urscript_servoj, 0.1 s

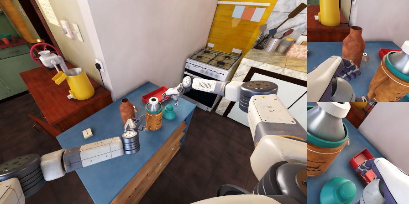R joints 78 51 -101 62 119 -37 -42, 665 -362 889, 0 0 -100, 80 60 0, 80, tips 15 -1 124, 24 94 126, 6 95 125, -10 40 66, -22 39 59. L joints 60 13 -96 98 2 -72 147, 547 -113 901, 34 -62 -71, -88 -48 0, 48, tips 15 -16 124, 21 -78 125, 4 -78 125, -12 -79 122, -28 -81 109. Torso joints 753. Base. Head -21 43. Camera 127 -30 1471, 68 -26 -68, -36 -93 0
servoj([1.3574, 0.8851, -1.7617, 1.0785, 2.0684, -0.6460, -0.7369]) # right
rq_move(41) # right
set_thumb([0.015, -0.001, 0.124]) # right
set_index([0.024, 0.094, 0.126]) # right
set_middle([0.006, 0.095, 0.125]) # right
set_ring([-0.010, 0.040, 0.066]) # right
set_little([-0.022, 0.039, 0.059]) # right
servoj([1.0467, 0.2285, -1.6818, 1.7043, 0.0436, -1.2558, 2.5596]) # left
rq_move(129) # left
set_thumb([0.015, -0.016, 0.124]) # left
set_index([0.021, -0.078, 0.125]) # left
set_middle([0.004, -0.078, 0.125]) # left
set_ring([-0.012, -0.079, 0.122]) # left
set_little([-0.028, -0.081, 0.109]) # left
set_torso([0.753])
set_base([0.000, 0.000, 0.0000])
set_head([-0.3678, 0.7470])

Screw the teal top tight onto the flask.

servoj([1.3515, 0.8828, -1.7605, 1.0748, 2.0693, -0.6418, -0.7394]) # right
rq_move(46) # right
set_thumb([0.015, 0.001, 0.124]) # right
set_index([0.024, 0.093, 0.126]) # right
set_middle([0.006, 0.093, 0.125]) # right
set_little([-0.021, 0.039, 0.059]) # right
rq_move(128) # left
set_thumb([0.015, -0.015, 0.124]) # left
set_base([0.000, 0.000, 0.0003])
set_head([-0.3666, 0.7470])
